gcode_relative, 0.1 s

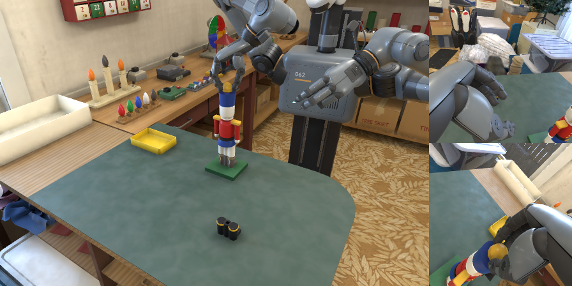R 482 -204 292, 0 1 -100, 22 -98 -1, 21, tips 17 29 123, 25 67 125, 6 66 124, -14 43 56. L 507 20 303, -7 -70 -71, -99 10 -1, 36, tips 17 -21 124, 26 -73 125, 6 -73 125, -13 -40 67. Camera 1259 128 604, -77 -38 -51, -43 90 -1

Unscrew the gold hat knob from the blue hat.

T1 G91 G1 X0.3 Y0.5 Z0.1 A0.0 B0.0 C8.6 S5.9
